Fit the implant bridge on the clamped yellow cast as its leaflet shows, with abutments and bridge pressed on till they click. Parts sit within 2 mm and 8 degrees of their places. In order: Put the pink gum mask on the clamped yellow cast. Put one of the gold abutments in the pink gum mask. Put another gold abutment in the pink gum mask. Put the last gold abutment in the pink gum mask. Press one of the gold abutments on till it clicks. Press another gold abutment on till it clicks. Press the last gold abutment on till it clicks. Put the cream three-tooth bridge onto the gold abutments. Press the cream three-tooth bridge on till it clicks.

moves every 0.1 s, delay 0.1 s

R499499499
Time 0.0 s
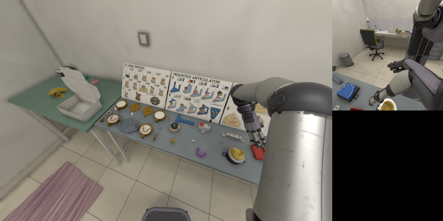C546 R600606315569568474459507409081t513490603i518589604m503590605r489590602e561539288 E502546

B504503497
B513509490
B525517481
B536525472
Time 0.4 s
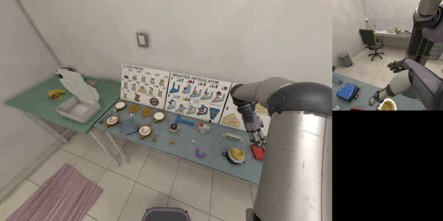C545 R599606315569568475459507409081t513490603i518589604m503590605r489590602e560539290 E502546

B545531465
B550534461
B551534461
B547532463
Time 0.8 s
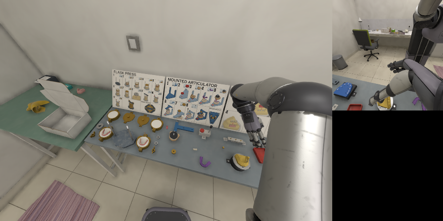C546 R600606315569567474459507409081t513490603i518589604m503590605r489590602e562539288 E502546

B541527469
B531520476
B518512485
hold
